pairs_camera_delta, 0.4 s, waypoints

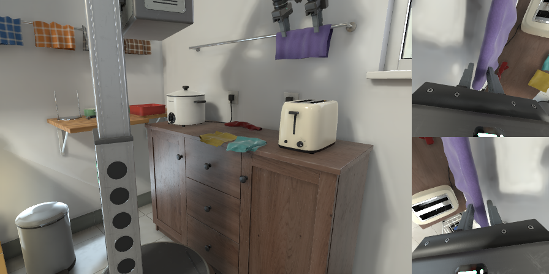R 500 -486 1086, 34 78 52, 63 -60 49, 30. L 392 -510 1195, 35 78 52, -63 60 -49, 30. Base. Camera 1080, -1 -97 -23

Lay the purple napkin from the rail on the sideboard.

R: position x=+0 y=+1 z=-1 rotation rx=+0.0 ry=+0.0 rz=-0.1 grip=-7 | L: position x=+0 y=+0 z=+0 grip=-7 | base forward=+0 left=+0 turn_left=+0.0
